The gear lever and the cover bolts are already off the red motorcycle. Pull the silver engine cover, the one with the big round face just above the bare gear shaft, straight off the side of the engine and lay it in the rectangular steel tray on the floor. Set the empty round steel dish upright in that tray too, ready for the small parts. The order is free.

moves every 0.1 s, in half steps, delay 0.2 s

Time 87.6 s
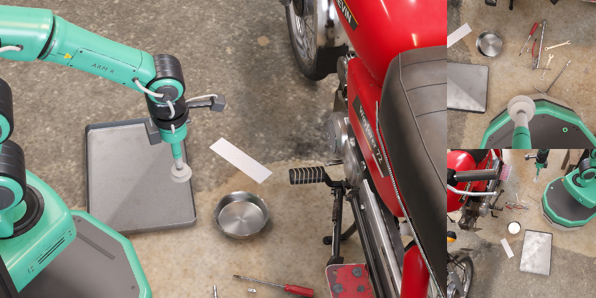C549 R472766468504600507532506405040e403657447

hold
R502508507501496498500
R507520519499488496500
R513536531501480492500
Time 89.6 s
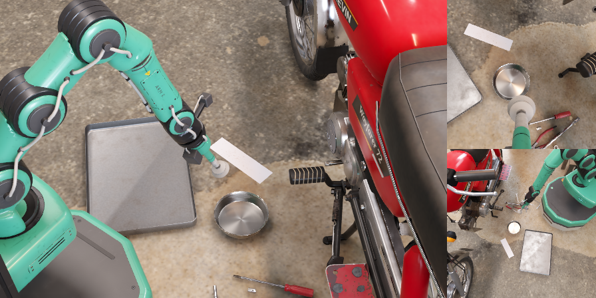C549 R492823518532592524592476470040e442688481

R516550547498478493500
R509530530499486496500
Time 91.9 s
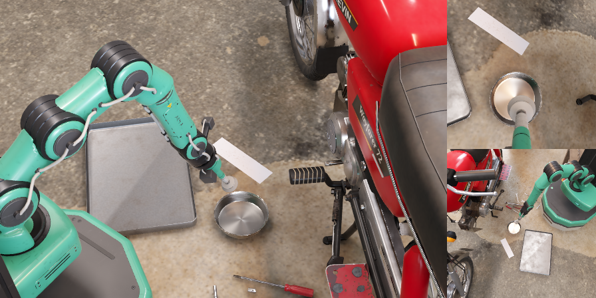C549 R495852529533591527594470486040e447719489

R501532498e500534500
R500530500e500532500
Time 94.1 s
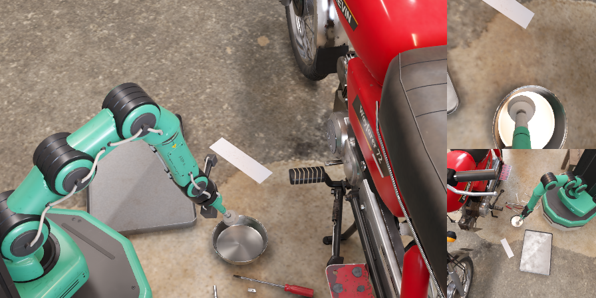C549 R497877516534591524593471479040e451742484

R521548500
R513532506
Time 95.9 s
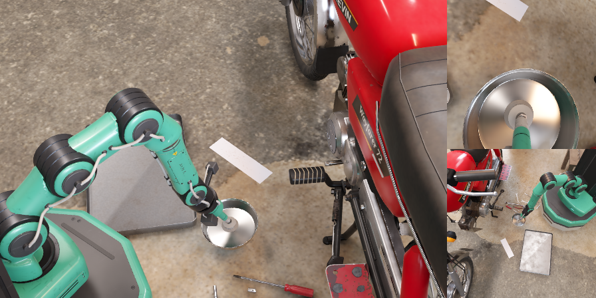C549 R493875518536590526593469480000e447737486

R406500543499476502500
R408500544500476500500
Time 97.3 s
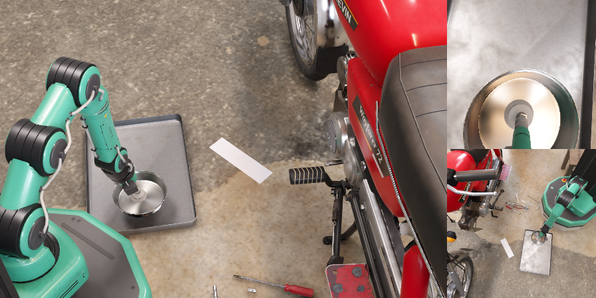C549 R432887547513595528591477535000e417746512

R502516501
R500514500
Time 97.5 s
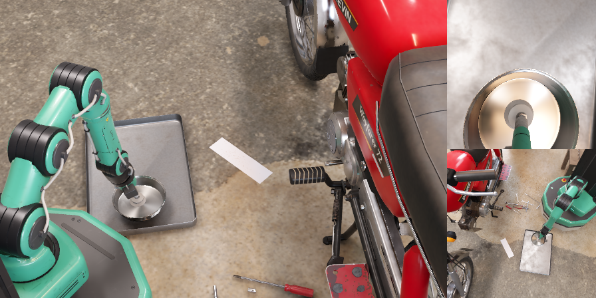C549 R431891547512595528591478536000e417749513

R500510500
hold
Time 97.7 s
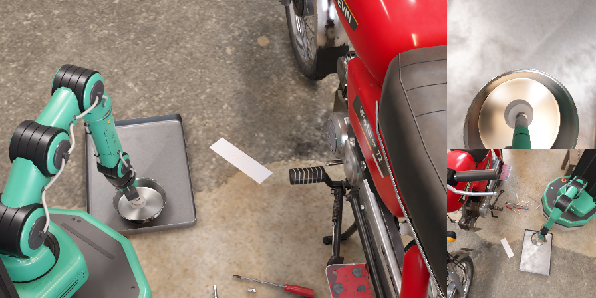C549 R431892547511595528591479537000e418750513

hold
R500512500503500499530
hold
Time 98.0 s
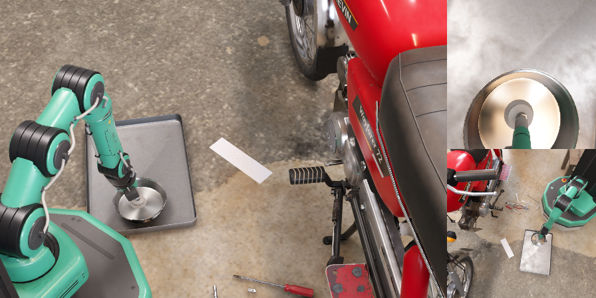C549 R431893547511595528590479537000e418750513

hold
hold
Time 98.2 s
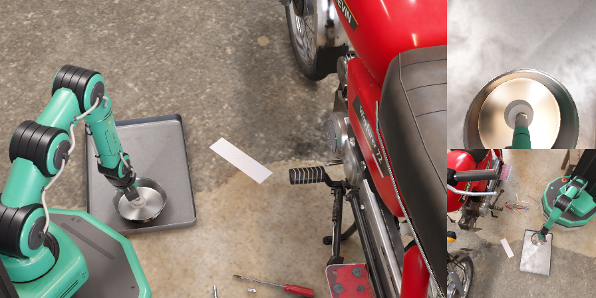C549 R431893547511595528591479537000e418750513

R499504497
hold
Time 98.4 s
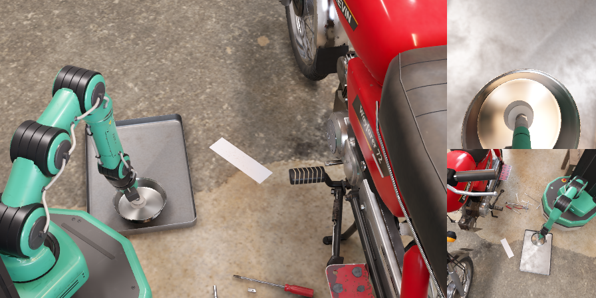C549 R431894547511595528590478537040e418751513

R498488493
R494466486
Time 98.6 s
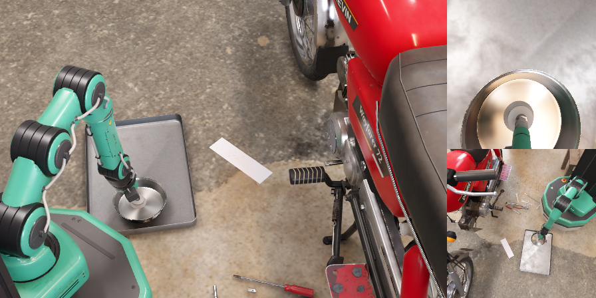C549 R431894547511595529590478537040e418750513

R504440482503502499500
R522416484508502494500
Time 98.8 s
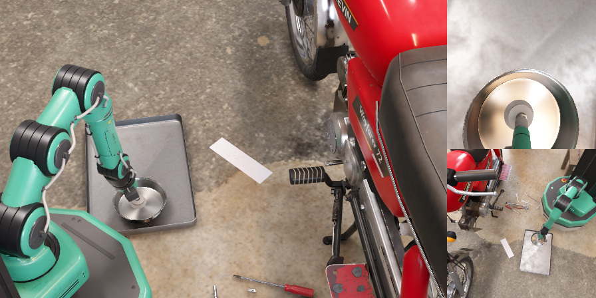C549 R431890546512595529590478537040e417747512

R544406487514500490500
R562412491515500486500
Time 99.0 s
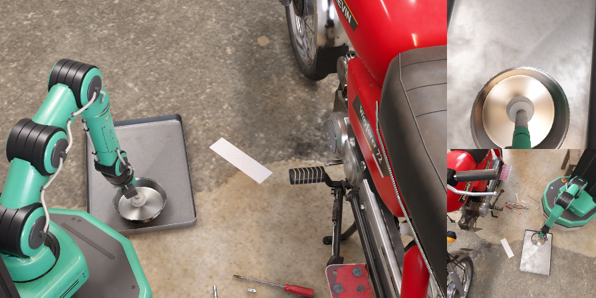C549 R433881544514594532590475535040e417739508

R571418496518500483500
R577418495521500480500
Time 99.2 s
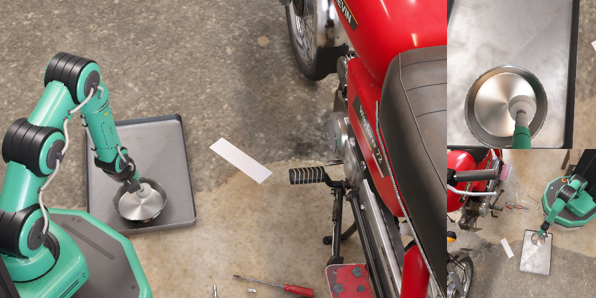C549 R440872543518591537589468534040e419732502

R578420492520500477500
R579422490519502473500
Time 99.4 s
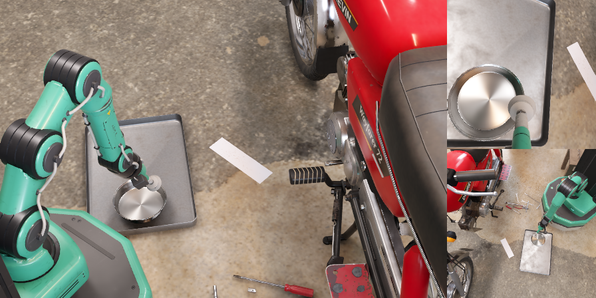C549 R448863543525586544586459531040e422726496

R580424488520502471500
R580426486519502468500
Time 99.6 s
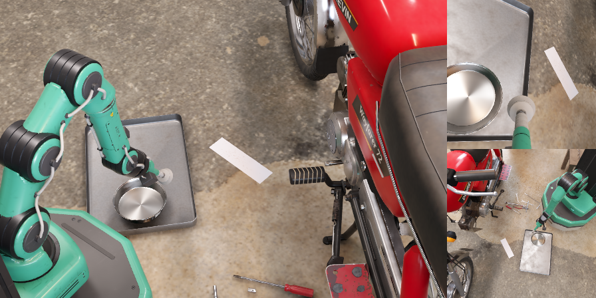C549 R457854542533580550581449527040e423722491

R578428485517502468500
R578428485517504466500
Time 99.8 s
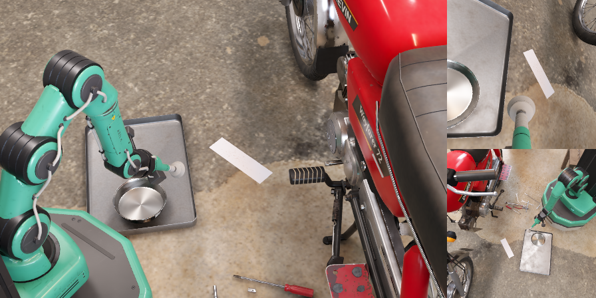C549 R465846540542571556575438523040e425720487

R578428485515504465500
R578432485512504464500
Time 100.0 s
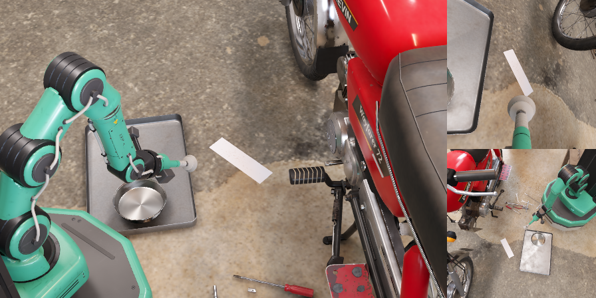C549 R474838538551562559566427518040e426718483

R576436487510508463500
R571446487509512465500
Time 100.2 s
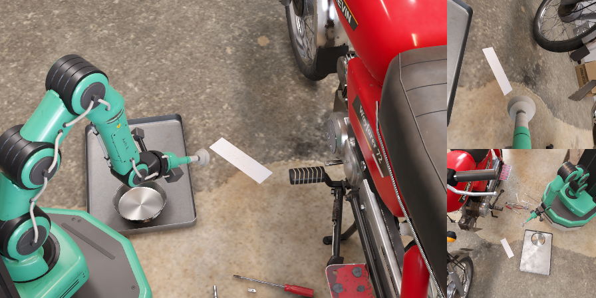C549 R483830537560552561556418514040e428718481

R569456489507516466500
R566462490505518466500
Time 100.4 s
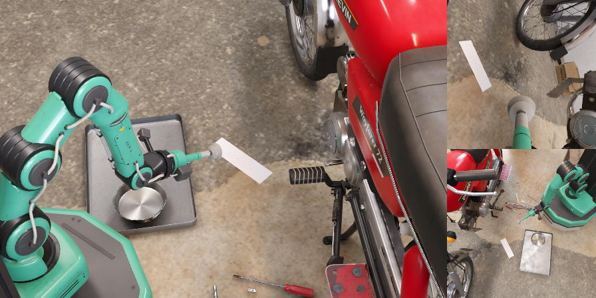C549 R491824535569541560545411509040e429719480

R564468491502522467500
R561474492502524469500
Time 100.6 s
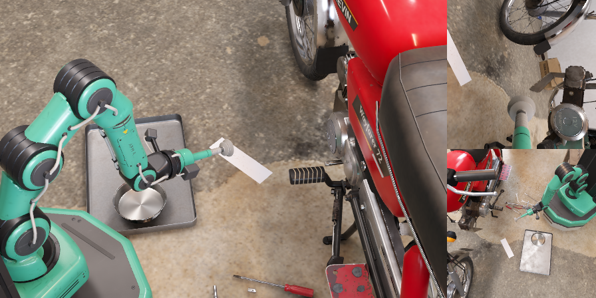C549 R498820534577531556534406505040e431722482

R559478494503526472500
R557482493504528474500
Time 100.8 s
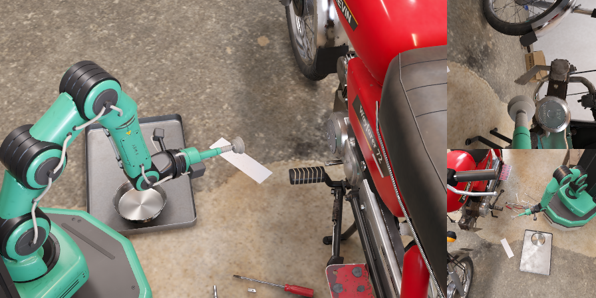C549 R505817533585521549523403502040e433725486

R558486496502530475500
R564486497502530475500
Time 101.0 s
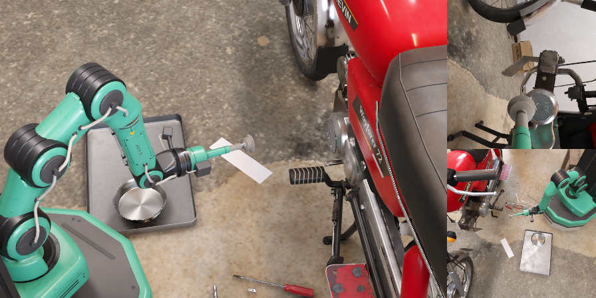C549 R512815532591512540513401499040e434730489

R576486499503528478500
R592488502504526482500
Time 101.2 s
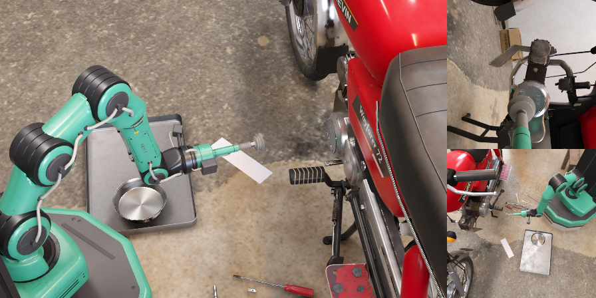C549 R519814532596503529504400498040e436736493

R591492504502520488500
R578496506502510494500
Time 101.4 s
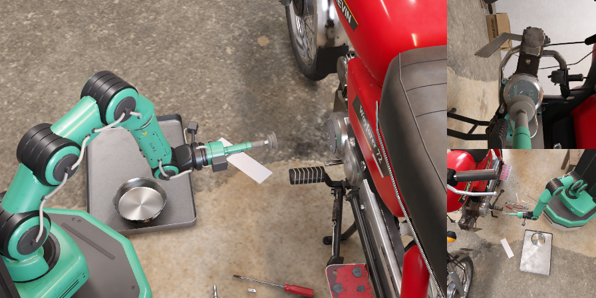C549 R529813532598496519496400497040e439743495

R553496506
R522496503
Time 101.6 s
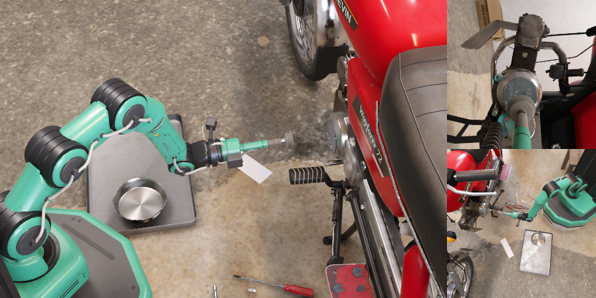C549 R538812533599493514493400497040e442747496

hold
hold
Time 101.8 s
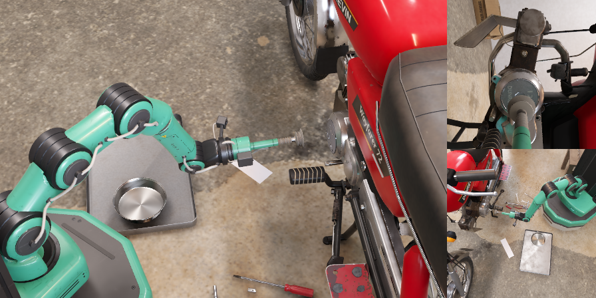C549 R540812533599493514493400496040e444748495

R500500500500500500500
hold
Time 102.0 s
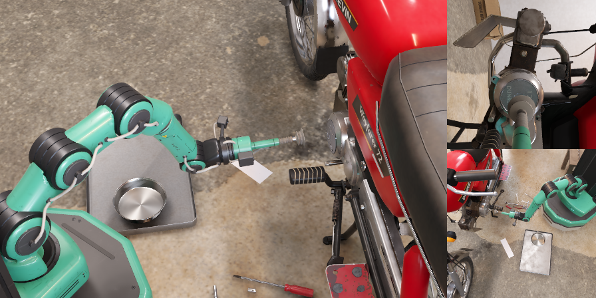C549 R540812533599493515494400496040e444748495

hold
R523498501
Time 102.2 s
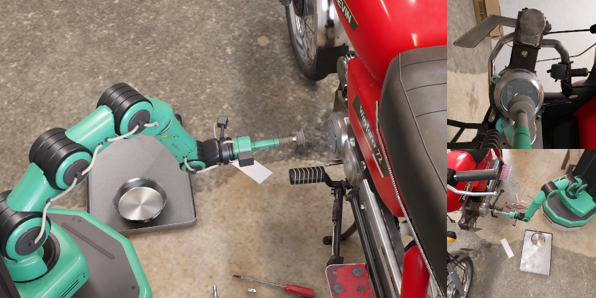C549 R540812533599493514493400497040e444748495

R548498501
R561498501
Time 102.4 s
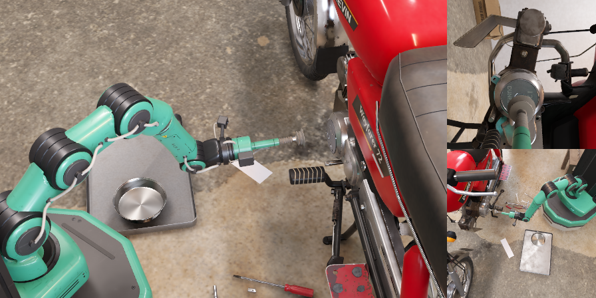C549 R542812534599493514493400496040e444749495

R563496501500500500460
R550498501
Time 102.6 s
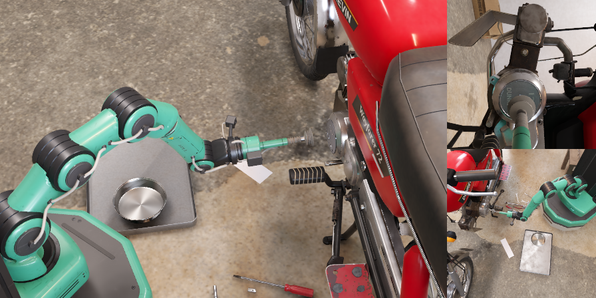C549 R549812534599493514493400497040e447752494

R531498502
R522498503
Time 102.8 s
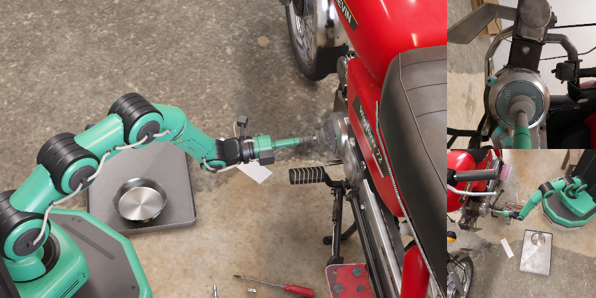C549 R555812534599493514493400496000e449754493

R516500503
R514500502
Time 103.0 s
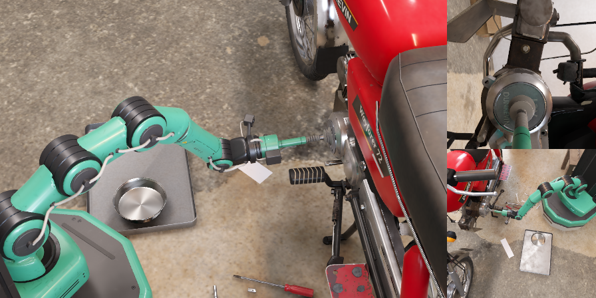C549 R557812534599493514493400497000e450755492

hold
hold
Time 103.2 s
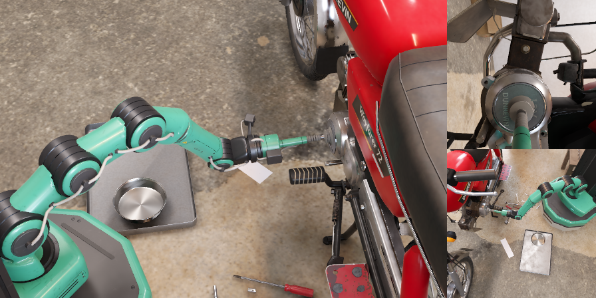C549 R557811534599493514494400497000e450755492

hold
R504502501
R498502499
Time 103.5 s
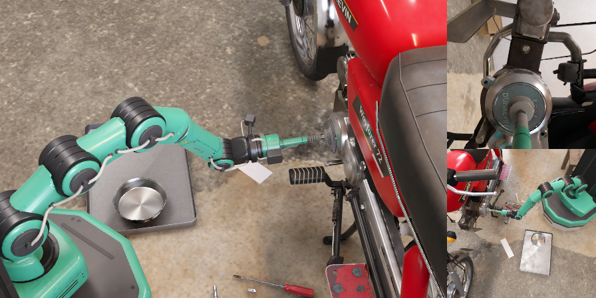C549 R558811534599493514494400497000e450755492

R492502499
R484502497
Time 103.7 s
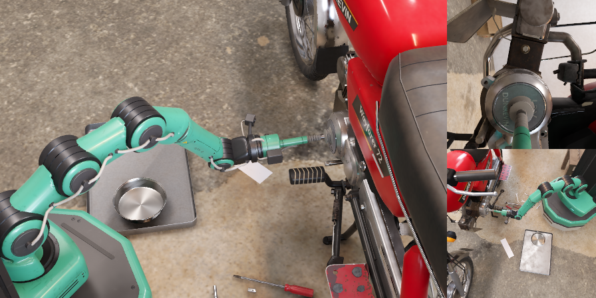C549 R558811534599493515494400497000e450755492

R478502495
R473502493
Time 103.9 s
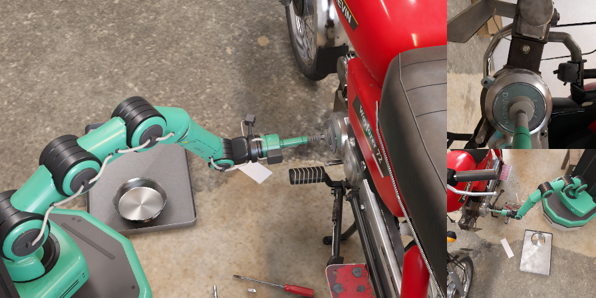C549 R557811534599493515494400497000e450755492

R465500493
R458498493
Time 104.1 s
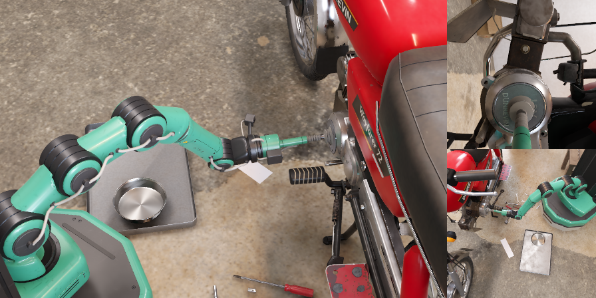C549 R557811534599493515494400497000e450754492

R455500496
R478486497
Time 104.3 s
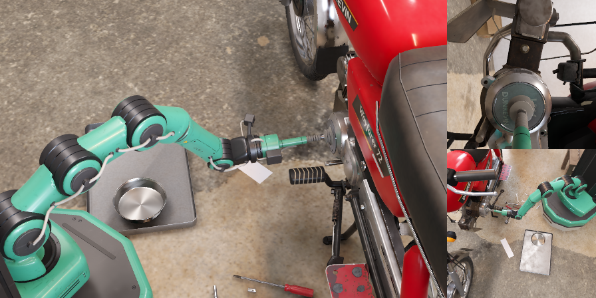C549 R555811534599493514494400496000e449753492

R496484499
hold
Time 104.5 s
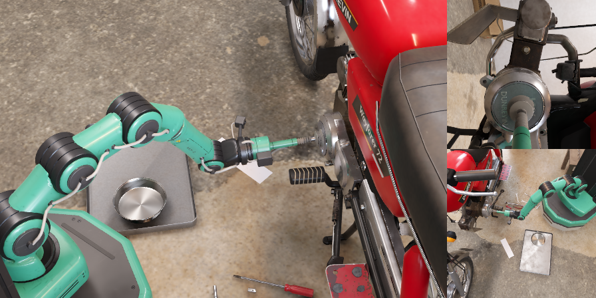C549 R550812533599494514494400496000e447751493

R504494499
hold
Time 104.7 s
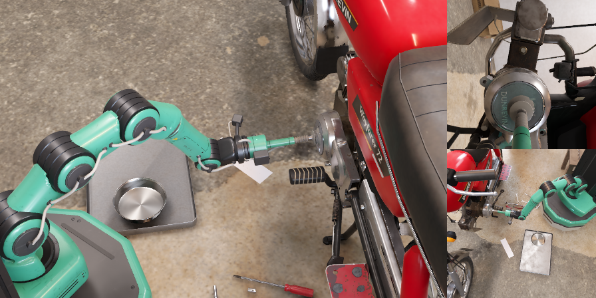C549 R550811533599494514494400496000e447751493

R502496501497500497500
R500496500
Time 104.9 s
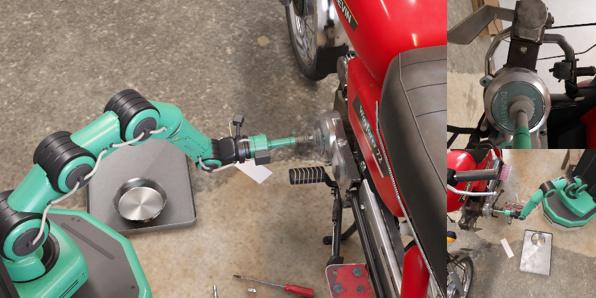C549 R550811533599494514494400496000e447751493

R498486499
R494470498
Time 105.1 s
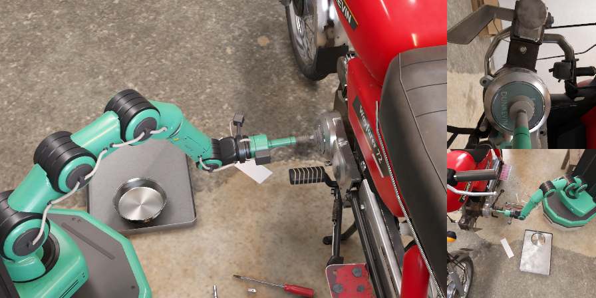C549 R550811533599493514494400497000e447751493

R486460498
R474460496
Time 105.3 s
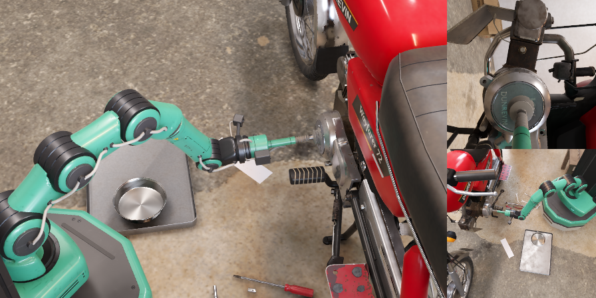C549 R550809533599493514494400496000e447748492

R458464493
R442464490
